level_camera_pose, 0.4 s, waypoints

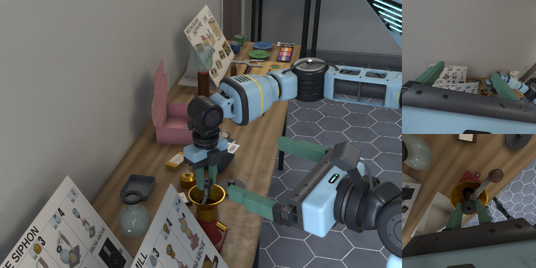R 1 795 1127, 0 100 0, 79 0 62, 30. L 79 392 586, -76 7 65, 63 -16 76, 110. Base. Camera 1792, -1 50 87, 100 2 0
R500699532500600500579500562030 L520598397424507565563484576110 B500500500

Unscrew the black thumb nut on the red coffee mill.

R501698532501600500501500600000 L520598396
